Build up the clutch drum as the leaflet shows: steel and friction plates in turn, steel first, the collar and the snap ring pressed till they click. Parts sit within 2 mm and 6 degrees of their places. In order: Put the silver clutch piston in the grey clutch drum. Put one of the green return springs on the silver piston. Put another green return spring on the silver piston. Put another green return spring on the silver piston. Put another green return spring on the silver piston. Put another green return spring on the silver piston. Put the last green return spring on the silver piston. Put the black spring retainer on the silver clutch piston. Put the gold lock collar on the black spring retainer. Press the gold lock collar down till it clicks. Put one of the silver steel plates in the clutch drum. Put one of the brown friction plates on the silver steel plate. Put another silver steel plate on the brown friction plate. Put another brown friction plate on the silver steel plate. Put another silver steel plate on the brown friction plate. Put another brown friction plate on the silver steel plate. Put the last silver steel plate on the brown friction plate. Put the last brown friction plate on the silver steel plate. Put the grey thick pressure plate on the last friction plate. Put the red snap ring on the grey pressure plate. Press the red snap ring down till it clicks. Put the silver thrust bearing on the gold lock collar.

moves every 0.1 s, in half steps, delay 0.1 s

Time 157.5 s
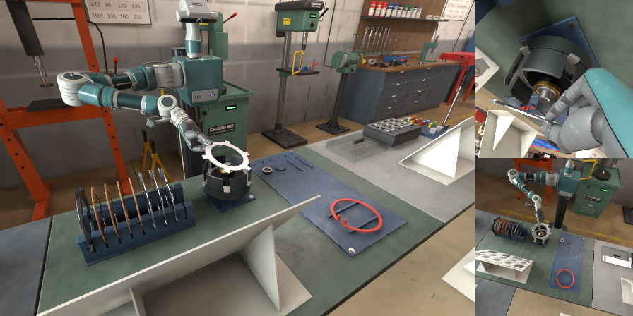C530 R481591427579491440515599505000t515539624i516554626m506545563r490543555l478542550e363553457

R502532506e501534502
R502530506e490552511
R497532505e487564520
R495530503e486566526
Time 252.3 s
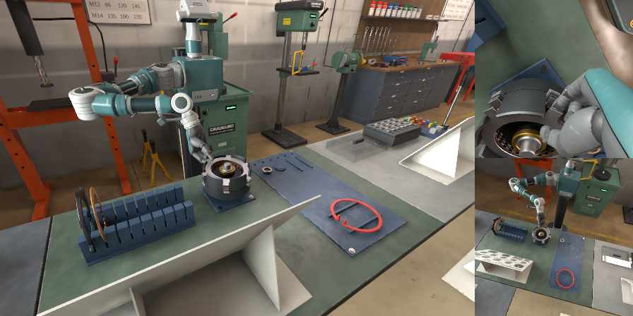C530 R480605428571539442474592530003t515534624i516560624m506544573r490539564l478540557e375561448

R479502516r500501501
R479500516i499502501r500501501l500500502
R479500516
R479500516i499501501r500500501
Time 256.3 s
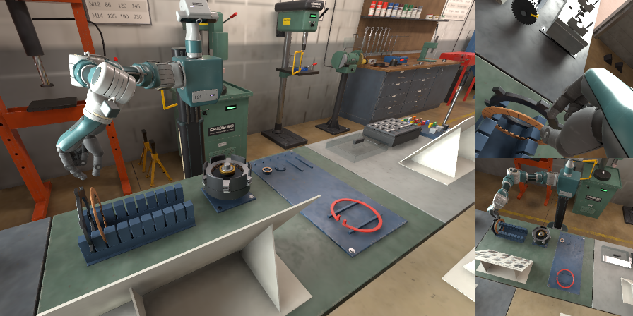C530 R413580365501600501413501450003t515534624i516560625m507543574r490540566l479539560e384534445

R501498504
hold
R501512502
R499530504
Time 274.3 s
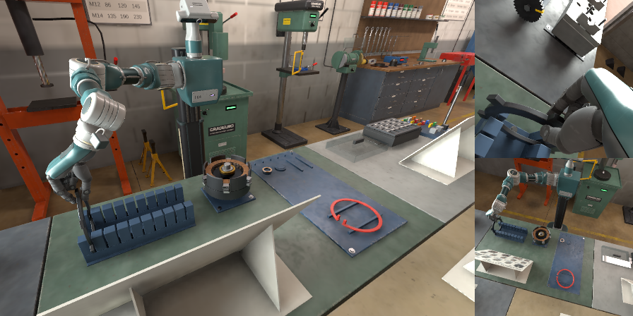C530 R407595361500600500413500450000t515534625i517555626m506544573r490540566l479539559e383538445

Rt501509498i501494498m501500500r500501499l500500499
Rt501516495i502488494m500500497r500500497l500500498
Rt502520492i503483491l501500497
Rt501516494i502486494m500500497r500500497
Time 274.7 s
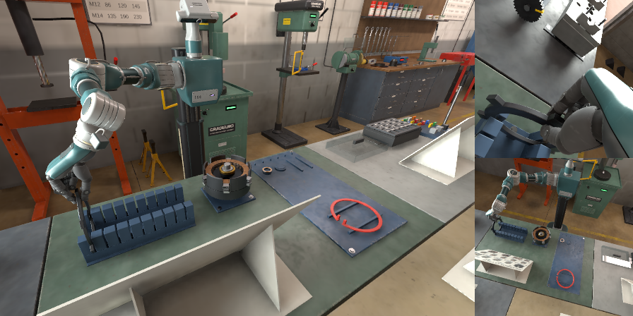C530 R407595361500600500413500450000t515536624i517553625m506544572r490540564l479539558e383538445

Rt501512496i501488495m500500497r500500497l501501497
Rt500509497i499490496m500500497r500500497
Rt500506498i501492497m500500497r500500497l500500498
Rm500500497r500500497l500500498
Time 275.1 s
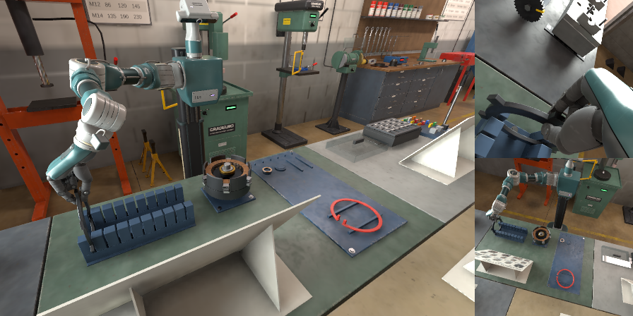C530 R407595361500600500414500450000t515537624i516554625m506544568r491540561l479540555e383538445

Rm500500497l500500498
Rm500500497r500501498l500501498
hold
Rt501508498m500501498r499501498l500501499
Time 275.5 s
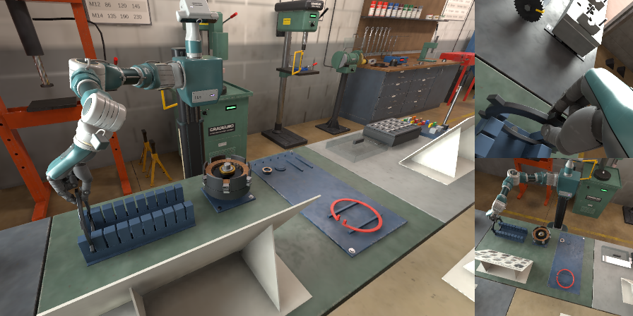C530 R407595361500600500414500450000t515536624i516554625m506544564r490541558l479540552e383538445

R502496506
hold
Rr500502499l500501499
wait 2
R499476504
R499452504
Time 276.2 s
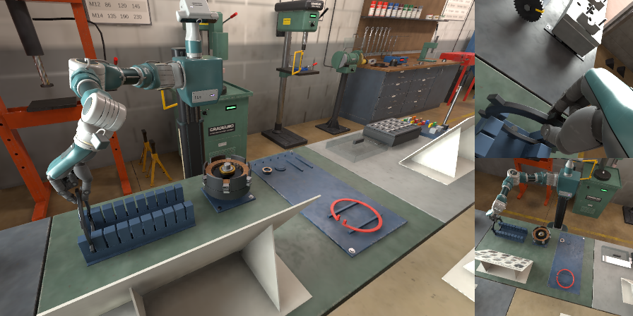C530 R407595361500600500414500450000t515536624i516554625m506545563r490543556l478542551e383537445

R501422504t500509497
R503402505t501511496i502490496
R503394503503500495500t501513496i502488495
R499408502507500488500t501511496i502490496
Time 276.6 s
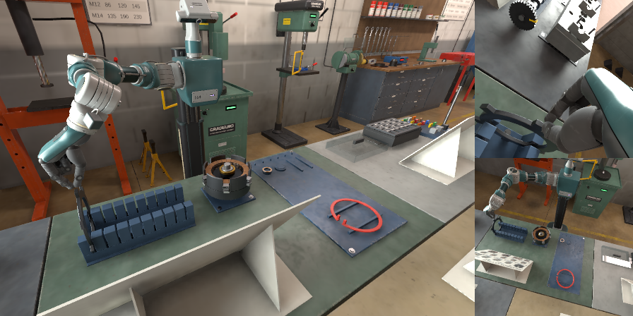C530 R407579361500600500414500450000t515540623i517550624m506545563r490543556l478542551e384531446

R496420499513500478500t500498502i500503502m500498511r500498510l501497509
R496426501517500469500t500501501i500500501
R502432508518502464500t500502501
R511442518516504465500t500502500
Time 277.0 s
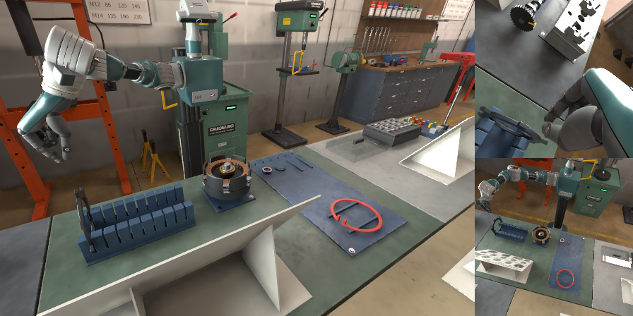C530 R407562361518598510415520451000t515539624i517552625m506543573r490540565l479539559e388526445

R525460531512508468500t501509497i501491497m500501499r500500499l500501499
R524480529507508480500t501505498i501495498m500500497r500500497l500500497
Ri501496499m500500497
Rm500500497r500500497l500500497
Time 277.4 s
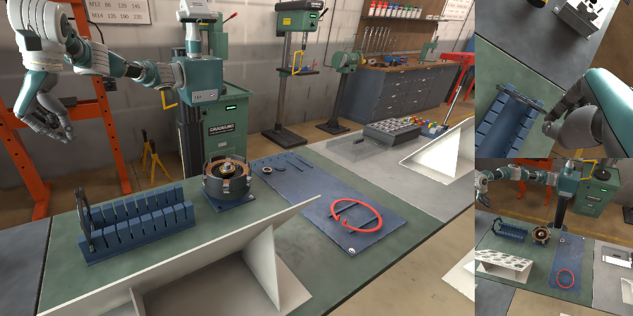C530 R411555366536592515418539458000t515540624i517551625m506543571r490541563l479539557e388525446

R503500503m500500497r500500497
Rr500501498l500501499
Rt500504499l500501499
R500498506
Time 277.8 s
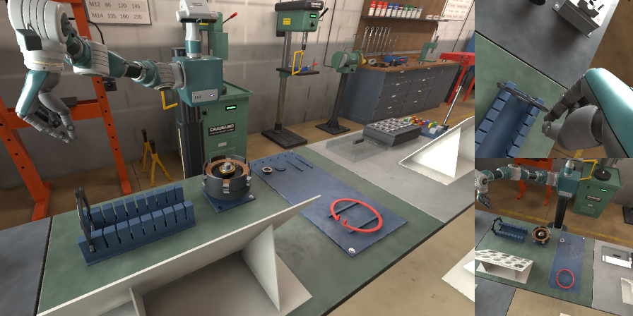C530 R411555365536592516418539458000t515540624i517551626m506543569r490541561l478540555e389525446

hold
hold
hold
R498524501494498510500t501503499i500498499
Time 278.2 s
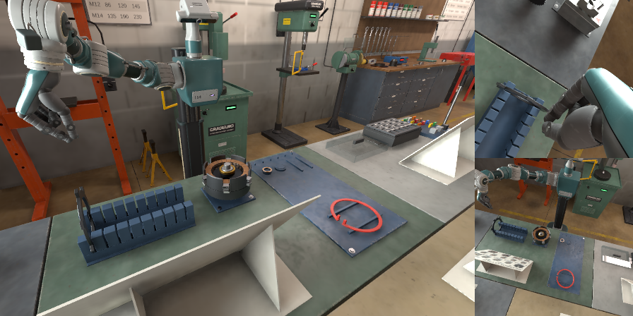C530 R411555366536592516418539458000t515540624i517551626m506543569r490541561l478540555e388525446

R495550497491498521500t500498499i499504500m500500502r500500502l501500502
R492566494488498526500t500492500i498510500m500500505r500498503l500500502
R492564494488496526500t500491500i498511500m500500505r500498504
R492564494488496526500m500500502r500499503l500500502
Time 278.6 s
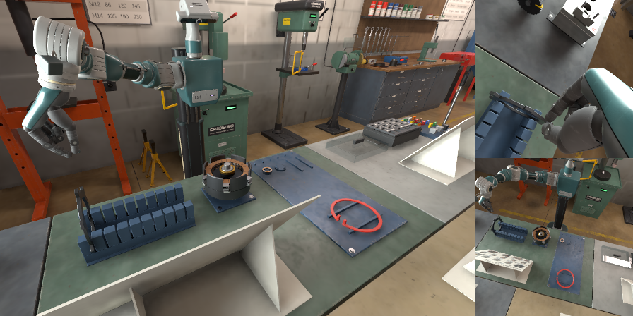C530 R409567364520597509414522453002t515534624i516559625m506543573r490540564l478540557e384529446

R492564494488498526500m500500502
R494564493488498526500m500500501r500501501
R495562495488496524500l500500501
R496538499491498515500
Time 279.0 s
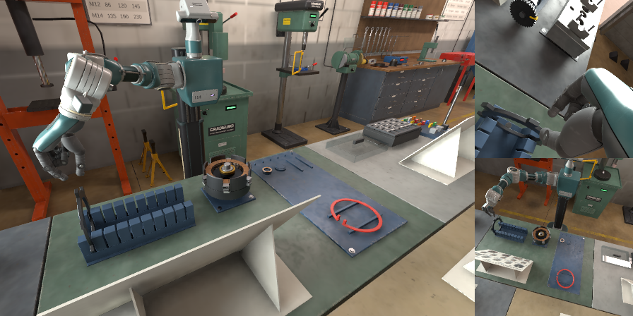C530 R407581361503600501413503450007t515531624i515563625m506543574r490540566l478540558e383534445

R499514502l500499501
R501498504
hold
R501500502
R501516502l501500500
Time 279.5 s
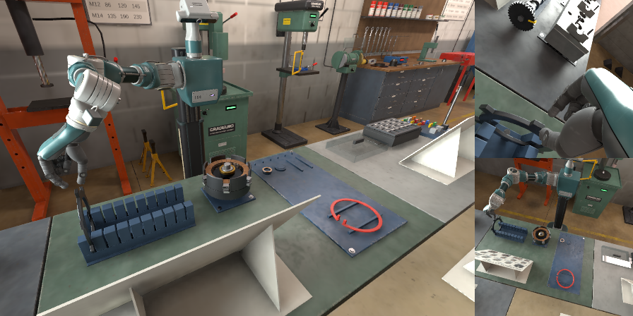C530 R407583361501600500413500450007t515531624i515563625m506543574r490540566l478539559e383535445

R501532502501500502500t500501500
R499544502
R501544504
R499540504
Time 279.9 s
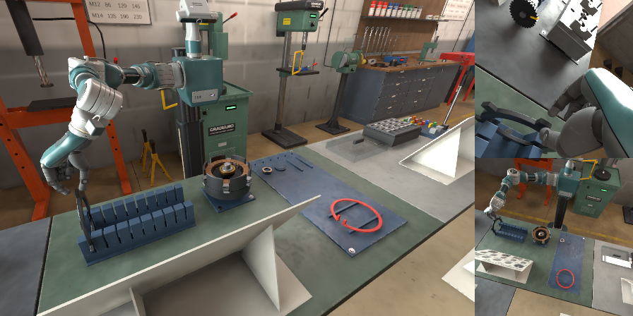C530 R407591361500600500413500450006t515531624i515563625m506543574r490540566l479539559e383538445

R501530504
R501516504
hold
hold
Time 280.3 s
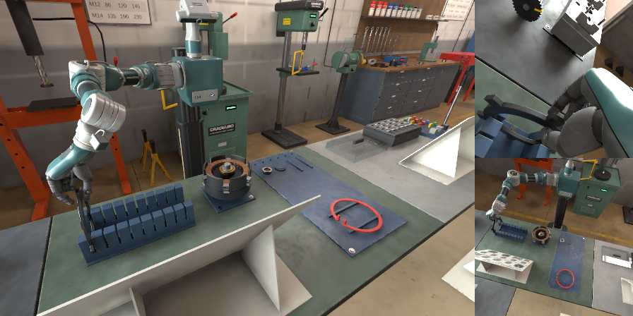C530 R407595361500600500413500450006t515532624i515563625m506544574r490540566l479539559e383539445

hold
hold
hold
R502500501
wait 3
R501498504
